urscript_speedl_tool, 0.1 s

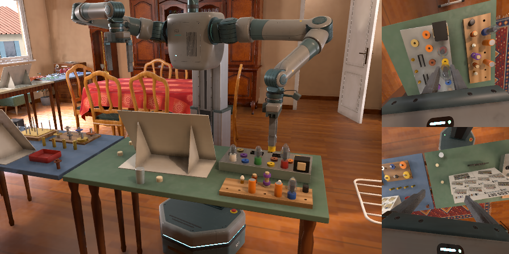R -337 159 1480, 0 100 0, 81 0 -58, 128. L 327 439 1210, 0 100 0, -38 0 -93, 34. Base. Camera 1394, -1 29 96, 100 2 0

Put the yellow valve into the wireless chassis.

speedl(in_tool([-0.006, 0.002, 0.003, 0.00, 0.00, 0.00]), a=5) # right
rq_move(0) # right
speedl(in_tool([-0.002, 0.006, 0.055, 0.00, 0.00, 0.00]), a=5) # left
rq_move(254) # left
set_base([0.000, 0.000, 0.00])
